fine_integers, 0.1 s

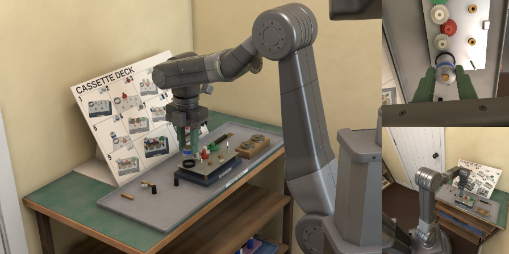R 434 279 894, -1 1 -100, -66 -75 0, 29. Base. Camera -882 353 1531, 91 -6 -40, -8 -100 -4
43364,27853,89443,-29383,11046,123,2935,0,0,0

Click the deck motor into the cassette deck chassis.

43420,27850,88269,-29401,11049,40,2041,-15,0,0
